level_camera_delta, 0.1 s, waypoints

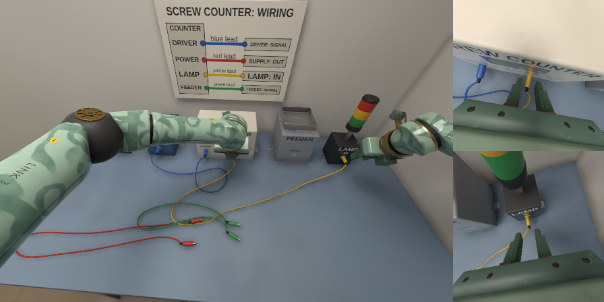R 431 443 403, 3 87 49, 100 1 -7, 26. L 19 492 466, 3 88 48, 100 1 -8, 26. Base. Head 4 46. Camera 559, 0 72 69, 100 0 0

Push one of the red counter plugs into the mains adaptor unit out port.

R500500500501499499500 L476459455497510500490 B500500500 E498500
